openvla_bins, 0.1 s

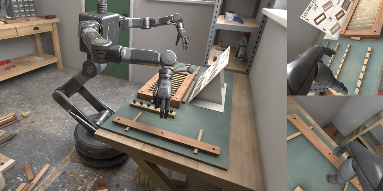R 91 67 846, -6 88 48, -18 46 -87, 62, tips 15 8 124, 24 85 126, 6 86 126, -10 40 66, -21 39 60. L 301 -402 1575, -6 88 47, -44 -44 78, 96, tips 15 12 123, 24 -106 124, 6 -106 125, -10 -40 66, -22 -39 60. Base. Camera 1333, 5 -88 -47

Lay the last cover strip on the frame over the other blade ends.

127 137 120 127 138 133 166 128 128 128 128 128 128 128 128 128 128 128 128 128 128 128 128 128 128 128 128 128 255 128 128 128 128 128 128 128 128 128 128 128 128 128 128 128 128 128 128
